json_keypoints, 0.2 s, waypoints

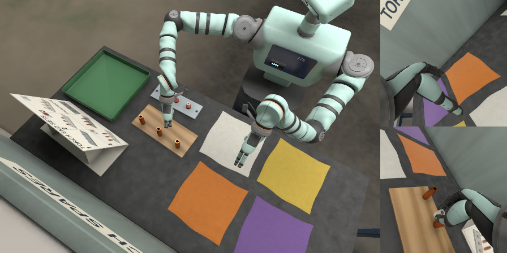R 512 -360 109, 0 0 -100, 93 37 0, 9, tips 13 29 104, 18 51 105, 3 51 105. L 552 -19 267, 0 0 -100, -100 0 0, 81, tips 13 10 103, 18 -89 104, 3 -89 105. Base. Camera 874 -79 1028, -38 -19 -91, -47 88 2
{"right": {"points": [512.0, -360.5, 228.8, 498.9, -365.8, 108.7, 526.0, -354.9, 108.8], "thumb": [12.7, 29.1, 103.9], "index": [17.9, 51.4, 105.0], "middle": [3.3, 50.5, 104.7]}, "left": {"points": [552.2, -19.2, 386.9, 501.6, -19.0, 267.0, 602.2, -19.0, 266.8], "thumb": [12.7, 10.3, 103.3], "index": [17.8, -89.0, 104.3], "middle": [3.5, -89.5, 105.3]}, "base": [0.0, 0.0, 0.000]}

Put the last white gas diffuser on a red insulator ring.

{"right": {"points": [478.0, -373.6, 229.0, 469.3, -377.4, 108.9, 487.5, -369.2, 109.0], "thumb": [13.7, 39.1, 100.9], "index": [16.9, 44.4, 103.0], "middle": [3.3, 46.5, 103.7]}, "left": {"points": [551.9, -19.3, 386.9, 501.5, -19.2, 267.0, 602.1, -19.2, 266.9]}}
